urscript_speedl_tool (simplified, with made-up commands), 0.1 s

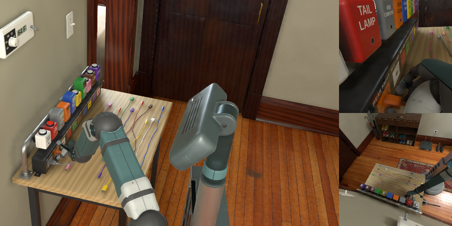R -353 1186 1396, -70 69 16, 24 2 97, 17, tips 17 24 106, 17 70 108, 6 43 72. Base. Camera 1216, 6 55 83, 99 -11 0

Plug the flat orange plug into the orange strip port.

speedl(in_tool([0.000, 0.000, 0.000, 0.00, 0.00, 0.00]), a=5)
rq_move(210)
set_thumb([0.000, 0.000, 0.000])
set_index([0.000, 0.000, 0.000])
set_middle([0.000, 0.017, 0.014])
set_base([0.000, 0.000, 0.00])
